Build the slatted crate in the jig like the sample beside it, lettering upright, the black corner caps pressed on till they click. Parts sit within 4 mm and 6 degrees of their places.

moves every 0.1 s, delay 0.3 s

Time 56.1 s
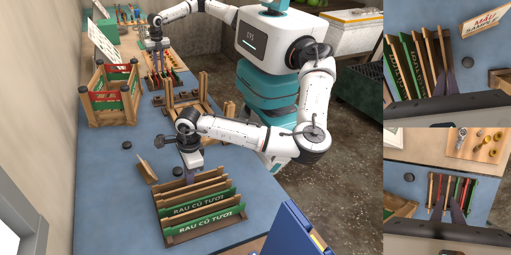C540 R452648553500600500594500533020e513570595 L495663368499600500467500594006e568598347

L501452503500502499500
L503444510500505499500e493478498
L505442519500509500500e490472499
L508446529500515500500e491465499
L511453538500520499500e490458500
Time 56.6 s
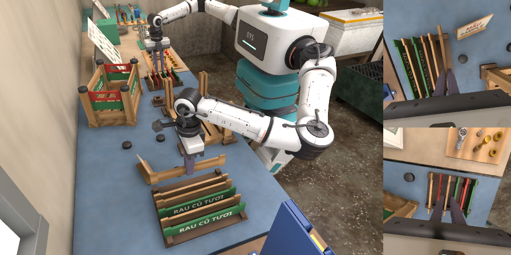C540 R452648553500600500594500533020e513570595 L495649368500600500468500595006e566593346

L514460546500524499500e490461504
L516466552501527499500e487464508
L517472555501528499500e484470511
L516476557501528500500e481472515
L517480559501529500500e477476519
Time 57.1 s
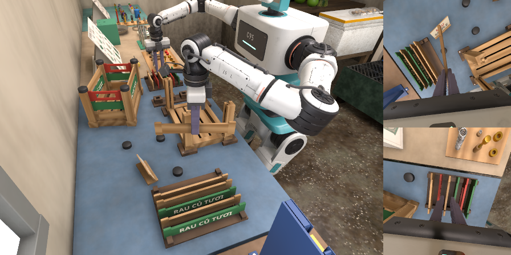C540 R452648553500600500594500533020e513570595 L501619389499600499504501600006e561574347

L517483560501529499500e474477523
L517488560501529499500e473476528
L518492561501529499500e471482532
L518496562501528500500e468490536
L517499561501527500500e468492540
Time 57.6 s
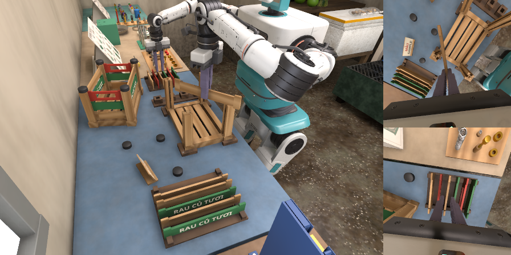C540 R452648553500600500594500533020e513570595 L510608417500600499551501586006e550558356

L517503556501525500500
L515509550501522500500
L510520534501516500500
L505527519501508500500
L501522507501503500500
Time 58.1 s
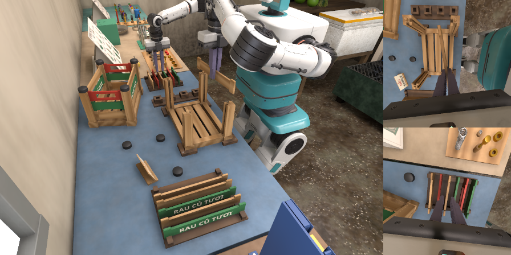C540 R452648553500600500594500533020e513570595 L520607452500600499590501544006e533551377

L500513501
L500506500
L500503500
hold
L500501500
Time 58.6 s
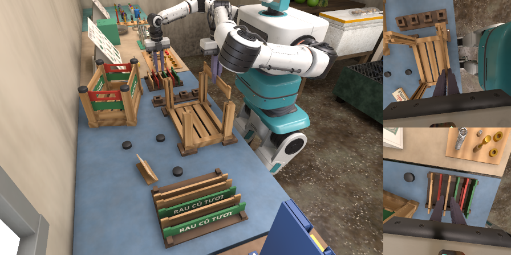C540 R452648553500600500594500533020e513570595 L522617460500600500594500533006e527556385

hold
hold
hold
L500505500
L500510500501501500500
L499514499
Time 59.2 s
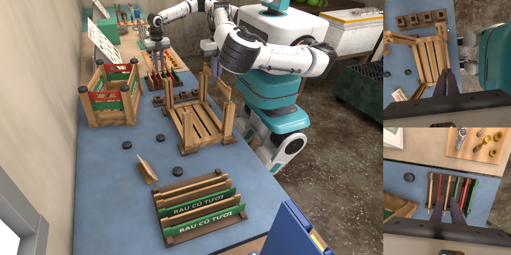C540 R452648553500600500594500533020e513570595 L522618460500600500594500534006e527556385

L499518499
L500530500
L500541501e496519501
L500547500e496522502
L500548500e497523500
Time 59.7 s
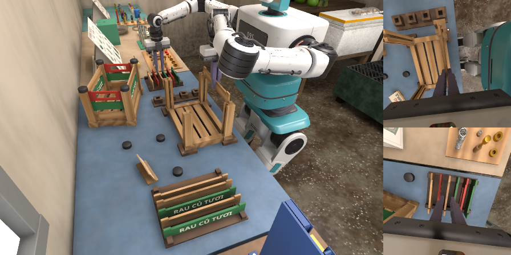C540 R452648553500600500594500533020e513570595 L522624460500600501594500533006e526560384

L500546500
L500540500
L500528500
L500517500500500500500
L500508500
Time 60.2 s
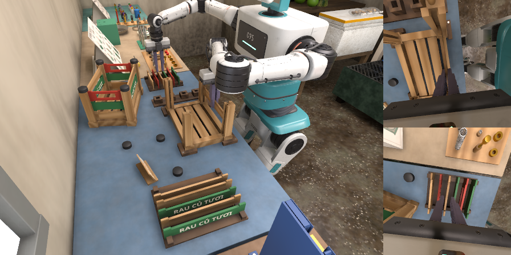C540 R452648553500600500594500533020e513570595 L522649460500600500595500533006e524572385

hold
hold
L501500500500500500514
hold
hold
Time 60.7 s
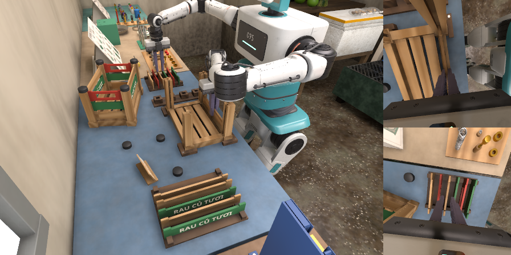C540 R452648553500600500594500533020e513570595 L522658460500600501594500533006e524578385

hold
L500496500
L500488500
L499473499
L499456497500499500500
L498450489500496500500
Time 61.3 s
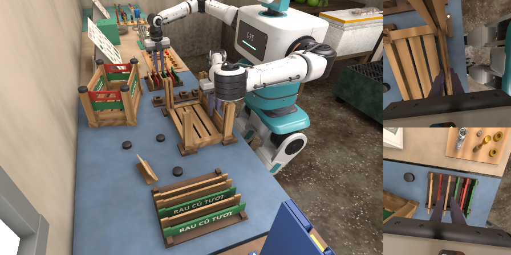C540 R452648553500600500594500533020e513570595 L522657460500600501594500533020e524577385

L497454477500491500500
L495467461500485499500e524480465
L492483447500480499500
L491494439500477499500
L490500436499476500500
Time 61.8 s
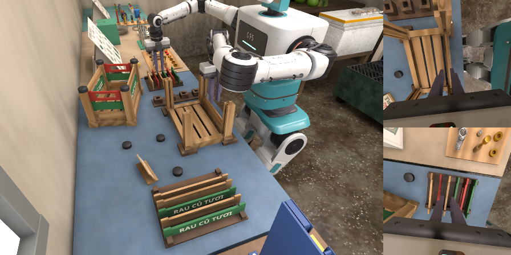C540 R452648553500600500594500533020e513570595 L522636455499600501592500539020e528566379

L491502435499476500500
L491503435499476500500
L490505435499476499500
L490506435499476499500e540505480
L490506436499476500500e538503484
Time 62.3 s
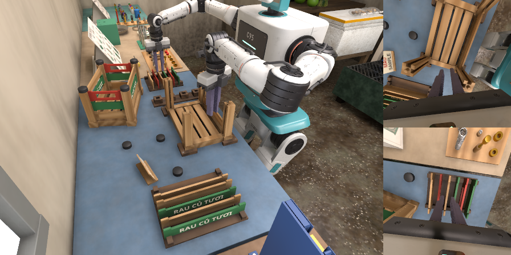C540 R452648553500600500594500533020e513570595 L517631422500600501567499574020e551566354

L490506436499476501500
L491507436499476500500
L491508435499476499500
L490508436499476500500
L490507436498476500500
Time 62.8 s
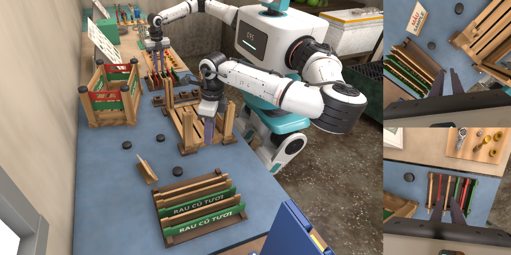C540 R452648553500600500594500533020e513570595 L511634386500600501527499596020e573570342

L491509440498478500500e505502499
L491513447499480501500e499501500
L493517461499485501500
L495521478499492500500
L497519491499497500500
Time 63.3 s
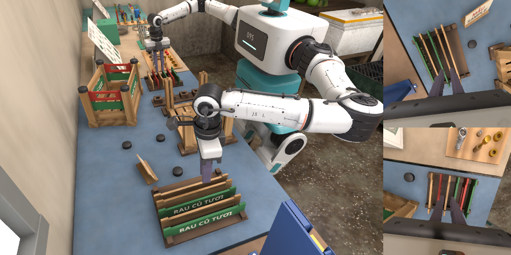C540 R452648553500600500594500533020e513570595 L507639351501600501482499598020e581573340

L498512498
L499505500
hold
hold
L500508501
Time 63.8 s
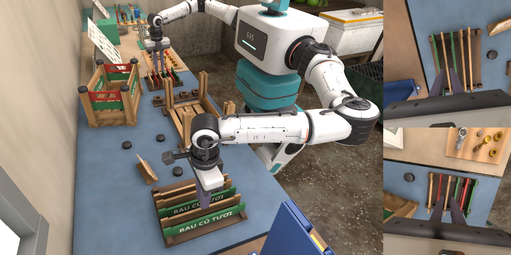C540 R452648553500600500594500533020e513570595 L505648339501600501467500594020e580575341

L500517501
L500526501
L500531500
L500526500
L500517500
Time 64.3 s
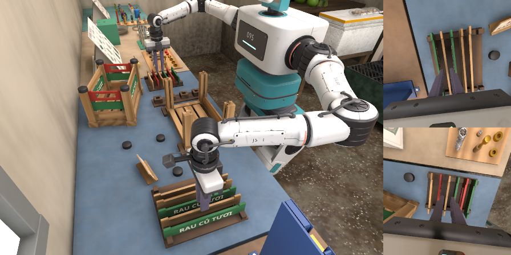C540 R452648553500600500594500533020e513570595 L505652339500600500467500594020e579577341

L500508500
hold
hold
L500500501500500500480
hold
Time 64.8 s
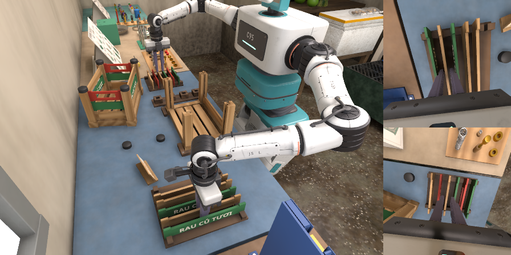C540 R452648553500600500594500533020e513570595 L505663339500600500467500594020e578580341

L500500500
hold
hold
hold
hold
hold
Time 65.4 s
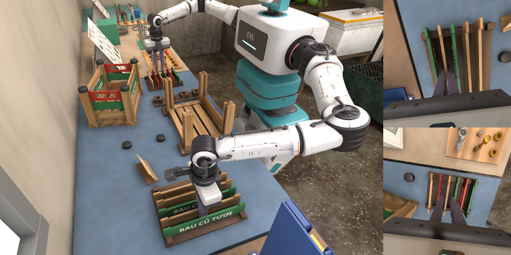C540 R452648553500600500594500533020e513570595 L505663339500600500467500594006e578580341

hold
hold
L500491500
L500479500e502491499
L499462502e504486498
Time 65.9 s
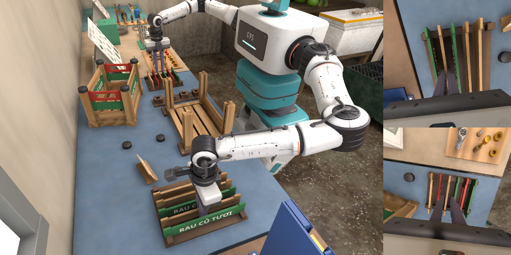C540 R452648553500600500594500533020e513570595 L505663339500600500467500594006e578580341

L499449505500502500500e504485499
L497443515500507500500e498482501
L494445527500512500500
L491455542500518499500
L489466554500522499500
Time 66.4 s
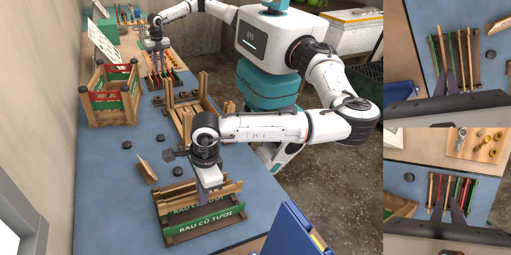C540 R452648553500600500594500533020e513570595 L504645341499600500469500595006e580575341

L487477560500525500500
L487483562501526500500e471489511
L487485563501527499500e466488515
L486485564501527500500e464490518
L486486564501526500500e463489522
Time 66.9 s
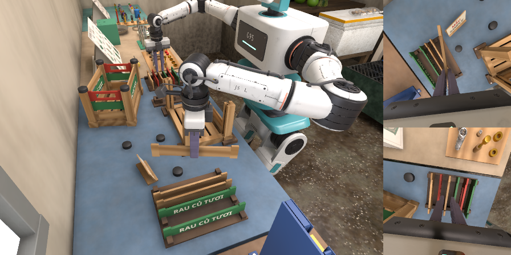C540 R452648553500600500594500533020e513570595 L499625368499600499509501600006e571568343

L487485563501526500500
L487485563501527500500
L487485563500527501500
L486485563500526501500e465488539
L486485563501526500500e468488542
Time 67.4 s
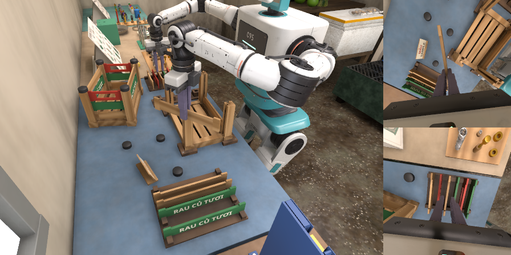C540 R452648553500600500594500533020e513570595 L491616403500600500557500582006e551561355

L488488559501525500500e471492543
L489494552501522501500e477496539
L492508537501516501500e484503527
L495520522500509501500
L498521509500504500500
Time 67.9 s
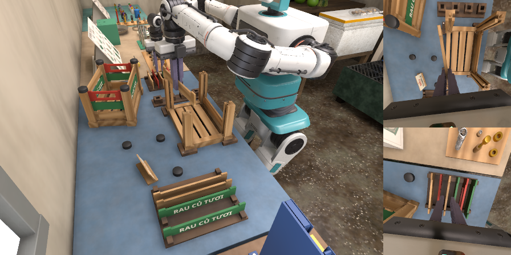C540 R452648553500600500594500533020e513570595 L484609437501600500589500545006e531556377

L499515502501501500500
L500508500
L500504499
hold
L500501500
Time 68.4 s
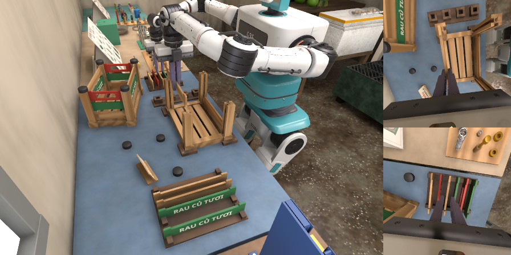C540 R452648553500600500594500533020e513570595 L482617446500600500594500533006e526559385

hold
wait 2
L500504500
L500510501499501500500
L500515501
L500519501
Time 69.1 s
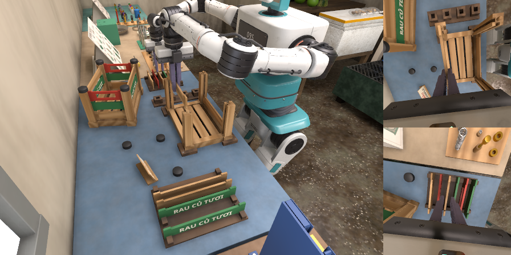C540 R452648553500600500594500533020e513570595 L482618446500600501594500533006e526560385

L500529500
L500541499e498518498
L500547500e499521497
L500548500e499522498
L500546500
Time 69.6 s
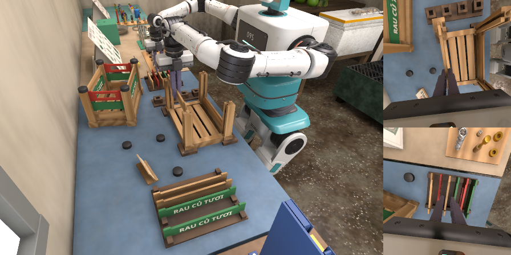C540 R452648553500600500594500533020e513570595 L482628446500600500595500533006e525565385

L500541500
L500529500
L500517500
L500508500
hold
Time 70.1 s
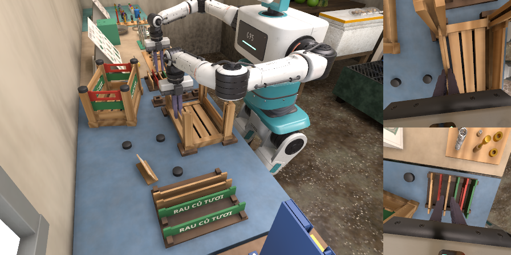C540 R452648553500600500594500533020e513570595 L482653446500600500595500533006e524577385

hold
L500500500500500500514
hold
hold
hold
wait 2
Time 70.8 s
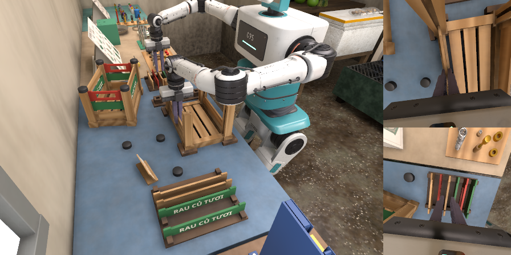C540 R452648553500600500594500533020e513570595 L482658446500600500595500533006e524580385

L500498500
L500491500
L500481499
L499465498500499500500
L497451494500497500500e502473497
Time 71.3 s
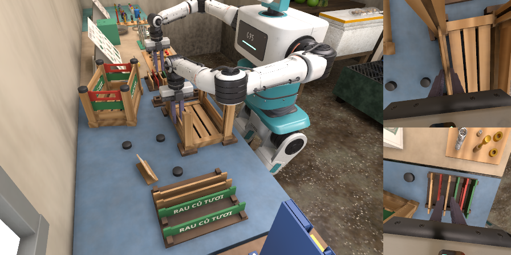C540 R452648553500600500594500533020e513570595 L482657446500600500595500533020e524580385

L493451484500493500500
L487460471500487500500
L481476456500481499500
L479490445500476499500
L485498439500473500500e517498474
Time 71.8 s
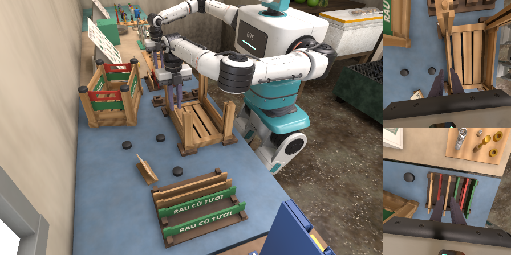C540 R452648553500600500594500533020e513570595 L480636441499600500592501540020e526569382

L494501436500471500500e521500470
L504503435500471500500e526501467
L512506436499471500500
L520507439499472500500
L526507441499473500500
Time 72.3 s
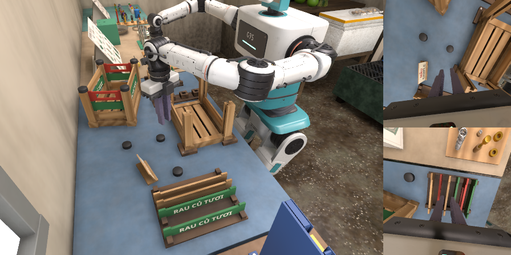C540 R452648553500600500594500533020e513570595 L473631409500600501561499579020e534567369

L530508442500474500500e541504470
L531508443500474500500e542502474
L532508443500474500500e542503478
L531508445499474500500
L528512450499477499500
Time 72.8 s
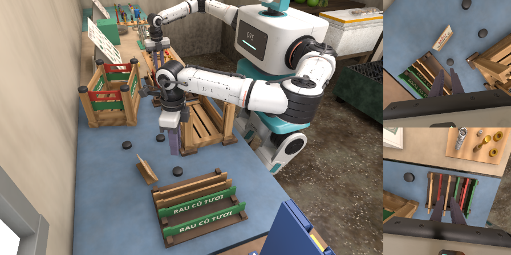C540 R452648553500600500594500533020e513570595 L486636375500600500513500599020e554570351

L524516457500481499500
L515520472500487500500
L507521486499494500500
L502516495
L501509499
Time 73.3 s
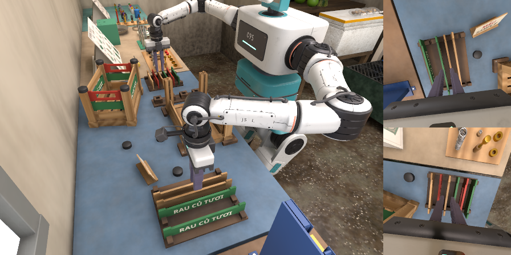C540 R452648553500600500594500533020e513570595 L501642348500600500470500595020e575573342

L500503500500500500500
hold
hold
L500507501
L501516501
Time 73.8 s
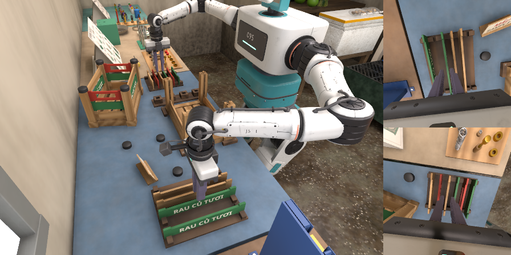C540 R452648553500600500594500533020e513570595 L502648346500600500467500594020e577575341

L501526501
L500531500e495507501
L500526500e496505501
L500517500e497505501
R500500500 L500508500e500503500
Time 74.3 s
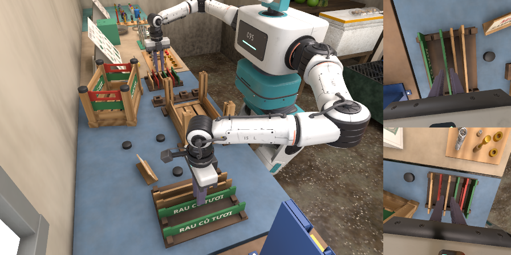C540 R452648553500600500594500533020e513570595 L503657347500600500467500594020e577578341

hold
hold
L500499500500499500480
hold
hold
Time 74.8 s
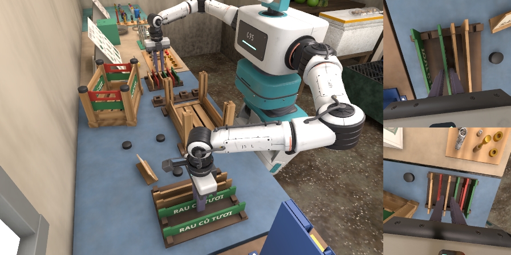C540 R452648553500600500594500533020e513570595 L503663347500600500467500594020e576580342

hold
hold
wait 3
L500492500
L500481500
L500463502500501500500
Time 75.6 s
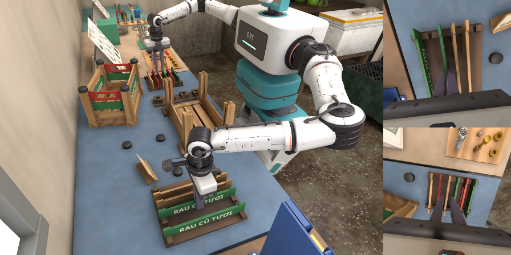C540 R452648553500600500594500533020e513570595 L503663347500600500466500594006e576579342

L500449505500502500500
L502443514500505500500e502481500
L505444525501510499500e500480501
L507452539501516499500
L509463550500520499500
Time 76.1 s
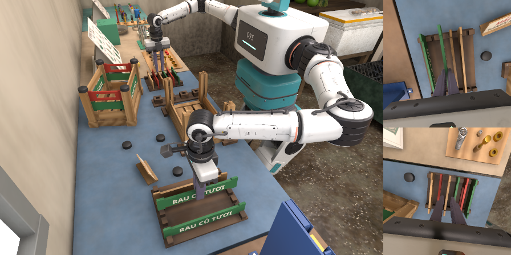C540 R452648553500600500594500533020e513570595 L502651347499600500467500595006e578575341

L510473557500522499500
L510479561501524499500
L510482563501525500500e480487508
L511482563501525500500e476484511
L511482563501525499500
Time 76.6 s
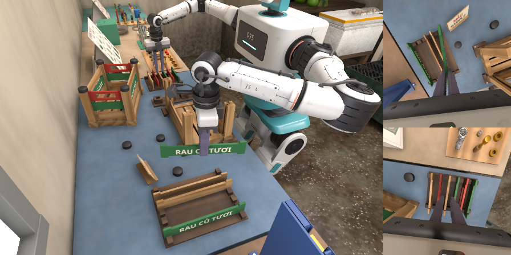C540 R452648553500600500594500533020e513570595 L507624370500600499498501600006e576567342

L511483563501525499500
L510483564501525500500
L510482564501525500500e463481528
L511482563501524499500e463479533
L511482563501524499500e464481537
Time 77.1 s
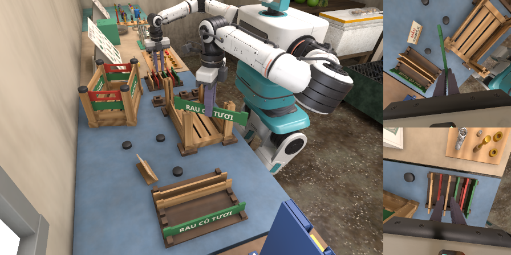C540 R452648553500600500594500533020e513570595 L513614404500600499545501589006e561559349

L510482563502525500500e465483543
L510485562501525500500e468485546
L509497555501521500500e472492544
L508512545501517500500e478500535
L505528529502512500500
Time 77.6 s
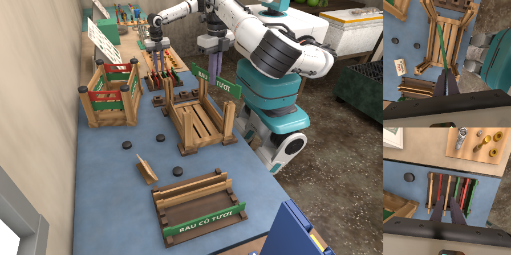C540 R452648553500600500594500533020e513570595 L519604439500600499581501559006e541549369

L502537515501506500500
L501530506501502500500
L500517502
L500508500
hold
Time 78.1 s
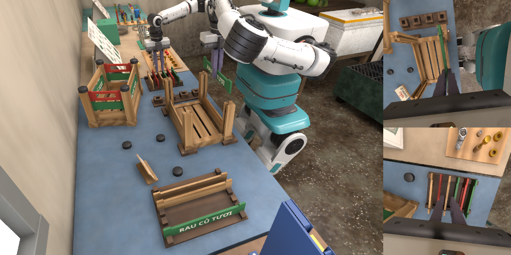C540 R452648553500600500594500533020e513570595 L522613460500600499594500534006e529550385

L499501499
hold
L500500500
hold
hold
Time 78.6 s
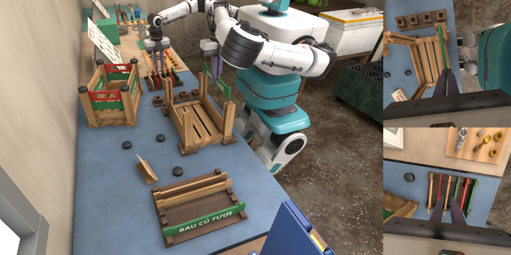C540 R452648553500600500594500533020e513570595 L522618460500600500594500533006e528553385

L500505500
L500510499
L500513499
L500517500
L500529500499500500500
L500539500
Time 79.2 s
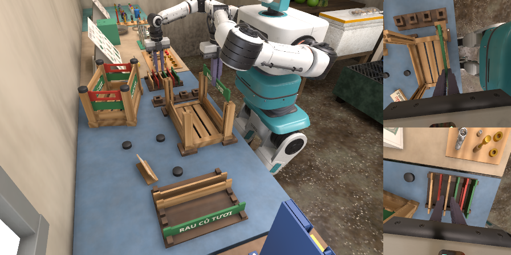C540 R452648553500600500594500533020e513570595 L522621460500600500594500533006e528554385

L500541500e495518501
L501538500e496516501
L501528500
L500516500
L500507500
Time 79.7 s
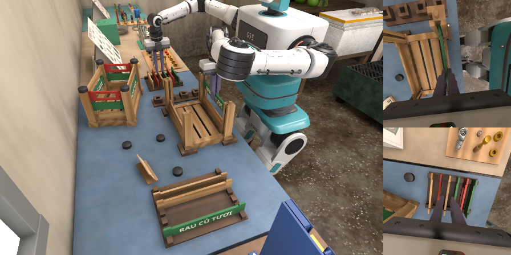C540 R452648553500600500594500533020e513570595 L522639460500600499594500533006e525562386

L500502500
hold
hold
L500501500500500500514
hold
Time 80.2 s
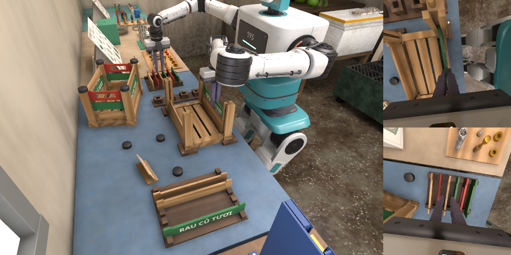C540 R452648553500600500594500533020e513570595 L522645460500600500594500533006e524567386

hold
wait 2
L500499500
L500495500
L500488500
L500475499
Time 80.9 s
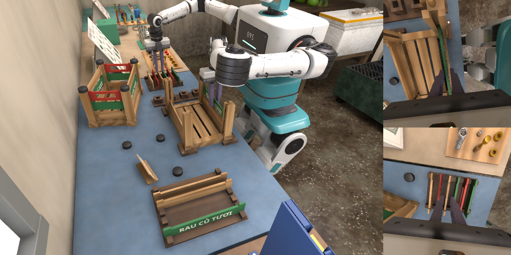C540 R452648553500600500594500533020e513570595 L522646460500600500594500533020e524567386

L499459497
L499452490500497500500
L498454479500492500500
L496465464500487499500
L494481450500483499500e532493457
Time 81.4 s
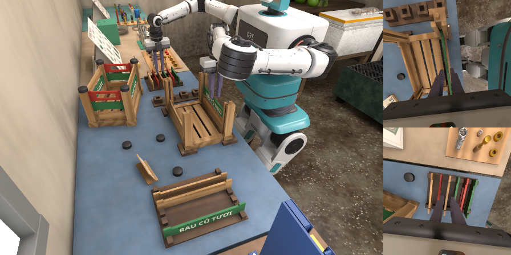C540 R452648553500600500594500533020e513570595 L522631459500600500594501534020e526561385

L493494442500480500500
L493500438499478500500
L492504437499478500500
L492507437499478500500
L493509438499478499500
